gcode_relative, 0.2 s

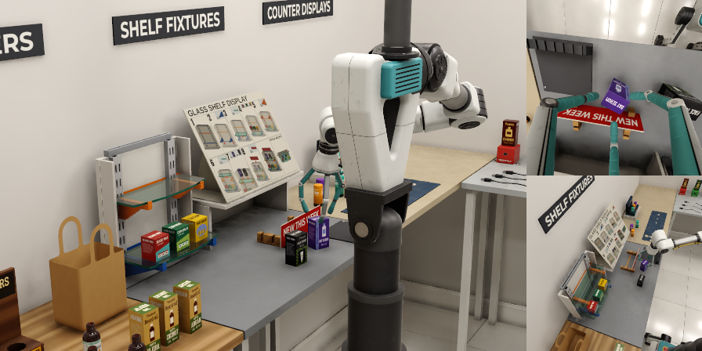R 449 -483 107, 19 -7 -98, 33 94 0, 68, tips 0 -40 199, 35 21 199, -35 20 199. Base. Camera -739 1393 837, 57 -77 -27, -80 -59 -1

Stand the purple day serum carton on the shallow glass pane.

G91 G1 X0.3 Y0.6 Z-13.4 A0.0 B0.0 C0.0 S68.0
